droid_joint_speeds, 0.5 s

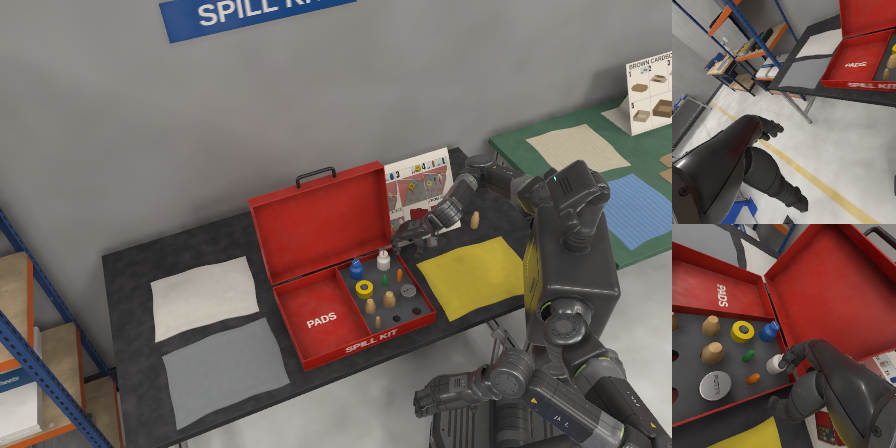R joints 57 52 -62 133 38 -96 76, 407 -196 152, 1 -1 -100, 99 -16 1, 44, tips 15 18 124, 23 77 125, 7 77 125, -10 40 66, -22 39 60. L joints 69 117 -41 135 102 -69 27, 268 396 337, 0 0 -100, -100 0 0, 96, tips 15 12 123, 21 -106 124, 4 -106 125, -13 -107 122, -28 -104 102. Torso joints 330. Base. Camera 341 983 1484, 17 -68 -71, -98 -19 -5

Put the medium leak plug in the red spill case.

[-0.21, 0.85, 0.19, 0.14, 0.37, 0.79, -0.49, 0.54, 0.000, 0.000, 0.000, 0.000, 0.000, 0.000, 0.000, 0.000, 0.000, 0.000, 0.000, 0.000, 0.000, 0.000, 0.000, 0.00, 0.00, 0.00, 0.00, 0.00, 0.00, 0.00, 0.00, 0.000, 0.000, 0.000, 0.000, 0.000, 0.000, 0.000, 0.000, 0.000, 0.000, 0.000, 0.000, 0.000, 0.000, 0.000, 0.000, 0.000, 0.000, 0.000]
